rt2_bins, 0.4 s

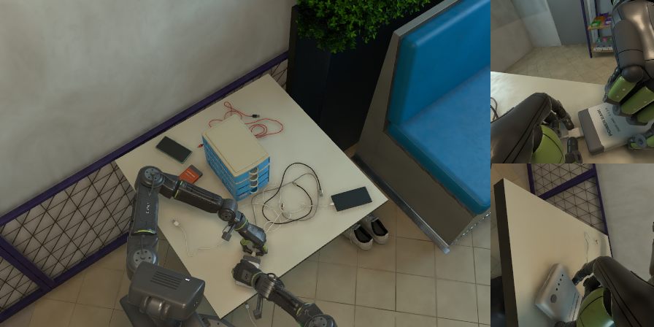R 343 102 19, 38 32 -87, -60 80 3, 41, tips 15 8 124, 15 82 125, 6 45 62, -10 43 56, -22 42 51. L 406 146 0, -23 -27 -94, -69 72 -3, 4, tips 16 -33 106, 18 -59 109, 6 -45 63, -10 -43 56, -22 -42 51. Base. Camera 36 -402 1812, 27 43 -86, 82 -57 -2

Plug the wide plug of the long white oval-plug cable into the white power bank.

0 131 130 128 128 128 128 187 128 128 128 128 128 128 128 128 128 128 128 128 128 128 128 124 125 129 129 129 130 255 128 128 128 128 128 128 128 128 128 128 128 128 128 128 128 128 128 128
